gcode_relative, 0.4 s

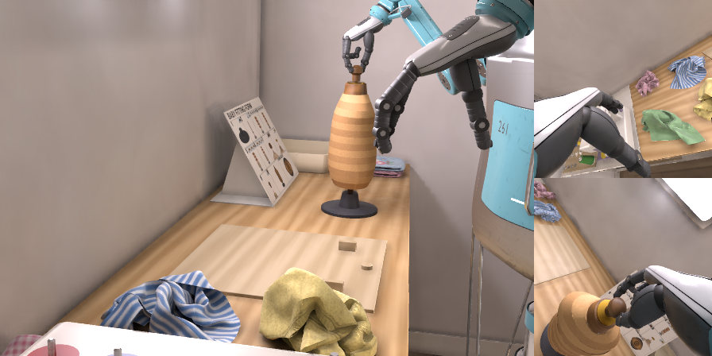R 220 -696 1180, 0 0 -100, 100 -5 0, 9, tips 2 31 125, 28 64 125, 6 44 70. L 409 319 1169, 0 0 -100, -100 0 0, 96, tips 15 12 123, 21 -106 124, 4 -106 125. Base. Camera 685 982 1289, -13 -96 -24, -99 13 2

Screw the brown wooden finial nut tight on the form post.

T1 G91 G1 X0.0 Y0.0 Z0.0 A0.0 B0.0 C0.0 S0.0
T1 M100 (thumb) 7.0 0.3 -1.7
T1 M100 (index) -6.6 1.0 0.2
